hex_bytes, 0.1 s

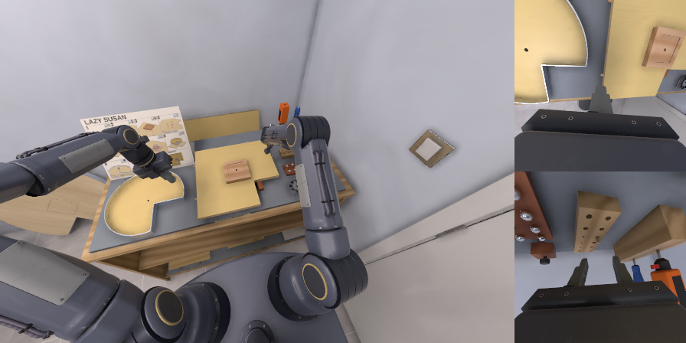R 186 630 697, 60 61 51, -59 -8 80, 46. L -328 538 381, 25 97 7, 94 -25 25, 0. Base. Head -14 52. Camera 739, 0 79 61, 100 0 0

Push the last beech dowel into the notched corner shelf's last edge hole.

81480084E8007CE79F957800800800800800800FF5800800800800800
